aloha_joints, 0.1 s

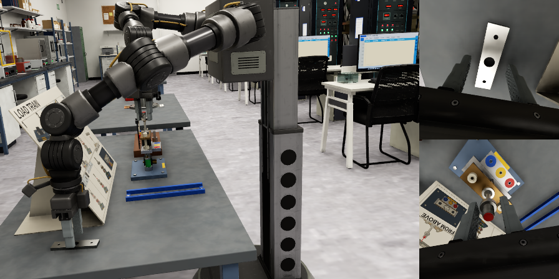R joints 101 -3 -109 110 -67 4 143, 401 4 969, -1 1 -100, -85 52 1, 33. L joints 76 38 -122 40 -53 21 -84, 577 538 789, 0 1 -100, -11 -99 -1, 55. Torso joints 793. Base. Camera 351 1436 1242, -13 -96 -25, -99 14 -5
[1.329, 0.664, -2.124, 0.705, -0.932, 0.364, -1.460, 0.50, 1.762, -0.045, -1.905, 1.917, -1.176, 0.071, 2.492, 0.30, 0.793, 0.000, 0.000, 0.000]

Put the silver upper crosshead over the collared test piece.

[1.300, 0.640, -2.132, 0.657, -0.910, 0.383, -1.462, 0.50, 1.799, -0.058, -1.954, 1.930, -1.111, 0.081, 1.978, 0.30, 0.794, 0.000, 0.000, 0.000]
